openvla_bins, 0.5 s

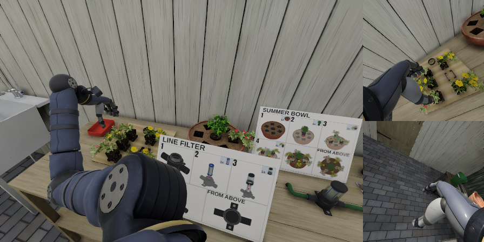R 406 584 -340, 2 79 61, 82 34 -46, 86, tips 15 -4 124, 21 97 126, 4 97 125, -13 98 122, -28 98 106. L -314 -8 677, 9 83 55, -26 55 -79, 72, tips 15 -4 125, 21 -90 126, 4 -90 125, -12 -91 122, -27 -92 108. Base. Head 70 35. Camera 650, 0 -82 -57

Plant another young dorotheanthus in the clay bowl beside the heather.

128 128 128 128 128 128 228 128 128 128 128 128 128 128 128 128 128 128 128 128 128 128 66 171 173 130 127 138 191 128 128 128 128 128 128 128 128 128 128 128 128 128 128 128 128 128 128 128 128
